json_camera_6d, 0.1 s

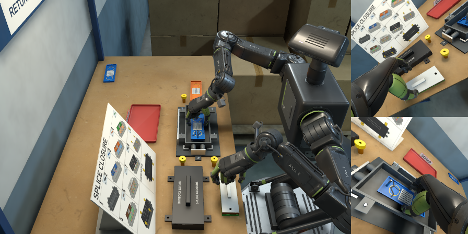R 93 27 1483, 3 78 63, -100 0 4, 32, tips 15 15 124, 15 80 125, 6 44 73, -10 40 65, -22 39 59. L 181 212 1184, 3 77 63, 100 0 -4, 61, tips 15 -9 125, 24 -85 126, 7 -85 125, -10 -40 66, -21 -39 60. Base. Camera 996, -2 -78 -63
{"right": {"position": [0.093, 0.027, 1.483], "rotation": [-0.031, 0.628, -0.777, -0.999, 0.003, 0.042], "gripper": 0.032, "thumb": [0.015, 0.015, 0.124], "index": [0.015, 0.080, 0.125], "middle": [0.006, 0.044, 0.073], "ring": [-0.010, 0.040, 0.065], "little": [-0.022, 0.039, 0.059]}, "left": {"position": [0.181, 0.212, 1.184], "rotation": [0.032, -0.633, 0.773, 0.999, 0.000, -0.041], "gripper": 0.061, "thumb": [0.015, -0.009, 0.125], "index": [0.024, -0.085, 0.126], "middle": [0.007, -0.085, 0.125], "ring": [-0.010, -0.040, 0.066], "little": [-0.021, -0.039, 0.060]}, "base": [0.000, 0.000, 0.000]}

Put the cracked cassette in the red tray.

{"right": {"position": [0.094, 0.032, 1.487], "rotation": [-0.030, 0.629, -0.777, -0.999, 0.004, 0.042], "gripper": 0.036, "thumb": [0.015, 0.011, 0.124], "index": [0.015, 0.082, 0.126], "middle": [0.006, 0.044, 0.074], "ring": [-0.010, 0.040, 0.066], "little": [-0.021, 0.039, 0.058]}, "left": {"position": [0.181, 0.212, 1.184], "rotation": [0.032, -0.633, 0.773, 0.999, 0.000, -0.041], "gripper": 0.060, "thumb": [0.015, -0.009, 0.125], "index": [0.024, -0.084, 0.126], "middle": [0.007, -0.085, 0.125], "ring": [-0.010, -0.040, 0.066], "little": [-0.021, -0.039, 0.060]}, "base": [0.000, 0.000, 0.000]}
